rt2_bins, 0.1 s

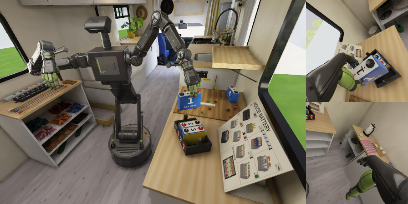R 380 -211 382, 0 -1 -100, 92 39 0, 96, tips 15 -12 123, 21 106 124, 4 106 125, -13 107 122, -28 104 102. L 391 592 300, -4 17 -98, -97 -22 0, 41, tips 15 -18 124, 24 -74 125, 6 -75 125, -10 -43 56, -22 -42 51. Base. Camera 1104 449 726, -82 -10 -56, -8 99 -7

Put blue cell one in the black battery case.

0 128 128 128 128 128 128 0 128 128 128 128 128 128 128 128 128 128 128 128 128 128 128 128 128 120 128 128 128 184 128 128 128 128 128 128 128 128 128 128 128 128 128 128 128 128 128 128
